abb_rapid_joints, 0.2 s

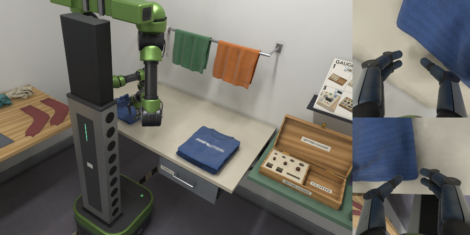R joints -41 -29 116 41 -52 125, 240 22 871, 1 21 -98, -15 -97 -21, 37, tips 0 -27 146, 12 26 146, -12 27 147. L joints -22 4 91 -23 -104 -35, 510 89 867, 37 -16 -91, -46 83 -33, 37, tips 0 28 145, 12 -26 146, -12 -27 147. Torso joints 732. Base. Camera -963 -978 1854, 74 41 -53, 53 -85 8
T_ROB_R: MoveAbsJ [-41.4,-28.6,116.1,41.2,-51.6,124.5], vmax, fine, tool0;
T_ROB_R: g_MoveTo 36.6;
T_ROB_R: Set_thumb [0.0,-27.1,145.5];
T_ROB_R: Set_index [11.5,26.3,146.3];
T_ROB_R: Set_middle [-11.5,27.0,147.0];
T_ROB_L: MoveAbsJ [-22.4,4.0,90.9,-23.0,-103.9,-35.3], vmax, fine, tool0;
T_ROB_L: g_MoveTo 37.1;
T_ROB_L: Set_thumb [0.0,27.8,145.2];
T_ROB_L: Set_index [11.5,-26.4,146.4];
T_ROB_L: Set_middle [-11.5,-26.5,147.0];
Set_torso [732.4];
Set_base [0.0,0.0,0.0];

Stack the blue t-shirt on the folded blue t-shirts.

T_ROB_R: MoveAbsJ [-41.4,-28.7,116.1,41.3,-51.5,124.5], vmax, fine, tool0;
T_ROB_R: g_MoveTo 37.0;
T_ROB_R: Set_thumb [0.0,-27.3,145.6];
T_ROB_R: Set_index [11.5,26.4,146.2];
T_ROB_R: Set_middle [-11.5,26.9,147.1];
T_ROB_L: MoveAbsJ [-26.5,6.1,87.5,-28.5,-105.1,-44.0], vmax, fine, tool0;
T_ROB_L: Set_thumb [0.0,27.9,145.0];
T_ROB_L: Set_index [11.5,-26.5,146.3];
T_ROB_L: Set_middle [-11.5,-26.7,147.1];
Set_base [0.1,0.0,0.0];
